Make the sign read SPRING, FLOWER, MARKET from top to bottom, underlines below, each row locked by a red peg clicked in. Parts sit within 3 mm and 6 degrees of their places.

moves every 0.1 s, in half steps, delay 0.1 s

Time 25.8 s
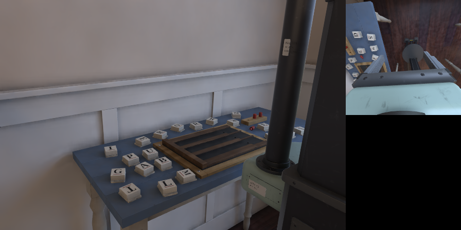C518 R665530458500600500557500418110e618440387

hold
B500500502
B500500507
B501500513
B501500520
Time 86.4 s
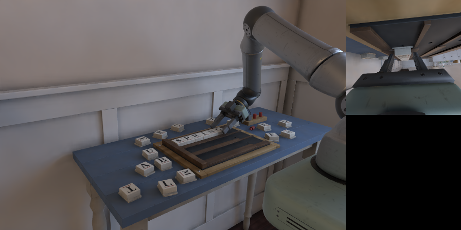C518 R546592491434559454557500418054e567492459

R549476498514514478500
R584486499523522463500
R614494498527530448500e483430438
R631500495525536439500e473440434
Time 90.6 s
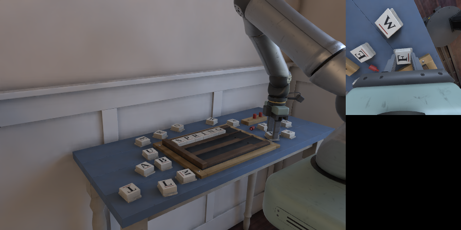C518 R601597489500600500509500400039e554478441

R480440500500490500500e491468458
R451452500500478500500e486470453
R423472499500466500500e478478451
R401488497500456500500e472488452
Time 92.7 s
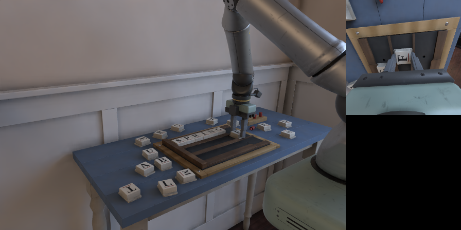C518 R564595485500600500557500418039e542474425

R457502468
R468504476500500500515
R484504489
R494502497
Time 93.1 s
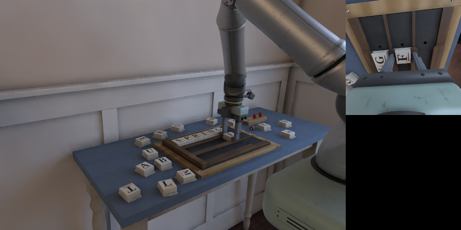C518 R556596479500600500557500418054e539473418

hold
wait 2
R500486500e497496491
R498472498e501488482
R490466486e503480470
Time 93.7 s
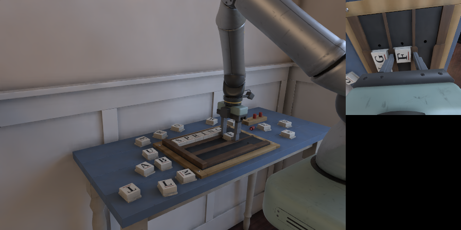C518 R556595479500600500557500418054e538473417

R477468468500502500500e502476456
R457474444500504500500e497474437
R443480423500506500500e494476420
R432484411500508500500e494480410
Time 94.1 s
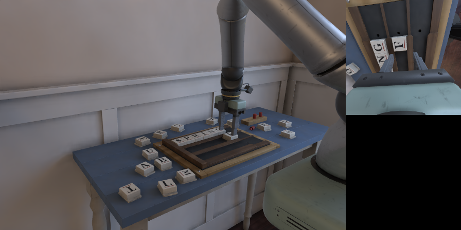C518 R550588472500600500556500417054e539467407

R430488404500508500500e496484406
R430490404498506500500e500488409
R430494404498506500500
R428498404500508500500
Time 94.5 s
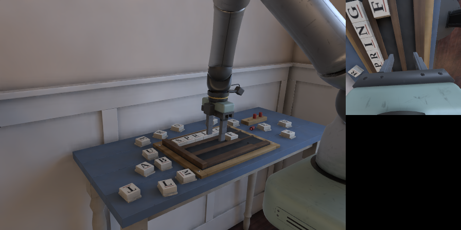C518 R535585452500600500551500414054e538463387

R428500404500508500500
R427502406500508500500
R427506406500508502500e502514421
R428510404500506502500
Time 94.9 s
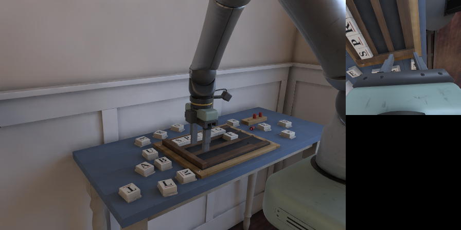C518 R519585431501600500546500411054e539463368

R430512404498506500500
R433514409498508500500
R440516416500506500500
R454512437500504500500e498524455
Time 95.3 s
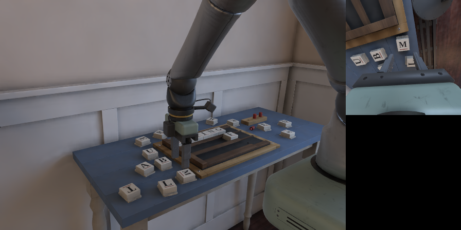C518 R504587410500600500541500409054e539468353

R470508462
R485506483500502502500
R497502495
hold
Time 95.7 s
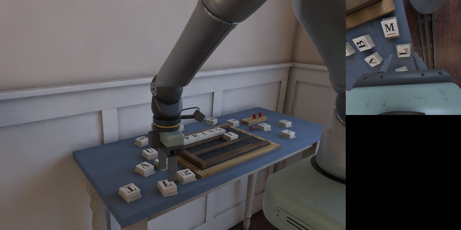C518 R497589400500600500539500408054e539472346

hold
R500508500
R502518500
R502532500
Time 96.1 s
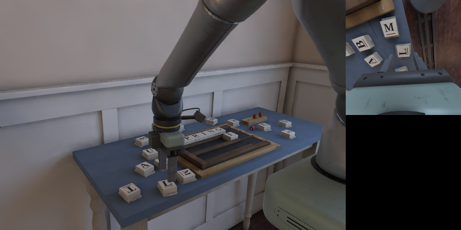C518 R497590400500600500539500408054e539472346

R502540500
R502534500
R502522500
hold
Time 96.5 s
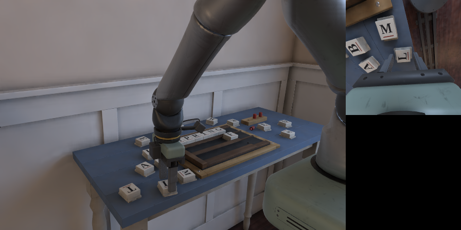C518 R497597400500600500539500408054e535475347

R500504500
hold
R500500500500500500476
hold
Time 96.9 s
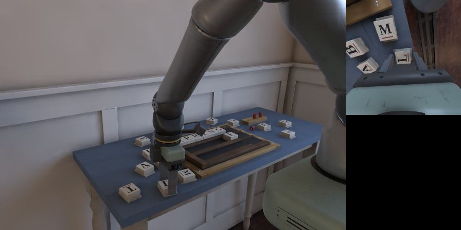C518 R497599400500600500539500408054e534476348

hold
hold
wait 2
R500484500
R500464502
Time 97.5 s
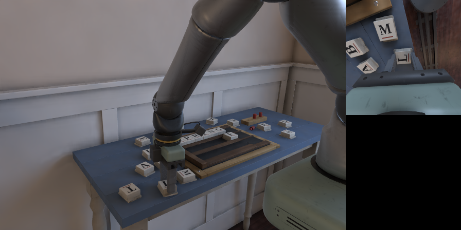C518 R497598400500600500539500408039e534476348

R506446509e527474495
R517440521
R540452548500496500500
R560468574500494500500
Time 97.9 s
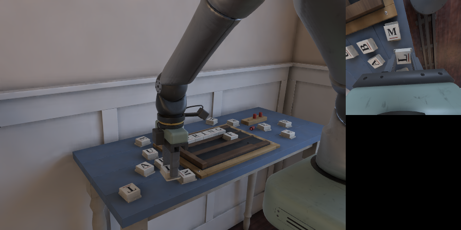C518 R500587404500600500539500408039e540470348

R571480592500494498500
R578486597500494498500e498478567
R580490599500494500500e498482571
R580492599500492500500e497484577
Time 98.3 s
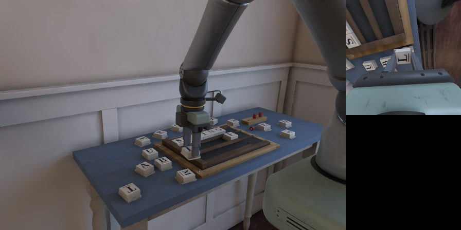C518 R516583424500600500544500410039e542463361

R580494599500492500500e498488581
R582498600500494498500
R582500600500494498500
R580502599500492500500
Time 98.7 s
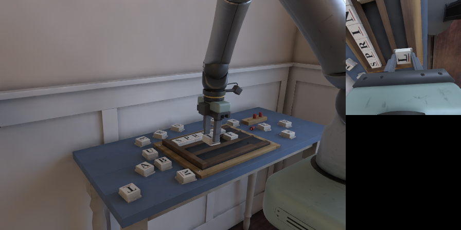C518 R534582446500600499548499412039e541460379

R580506599502492500500
R580508601502494500500e500518593
R578510599500494500500e499526595
R578514597500494500500
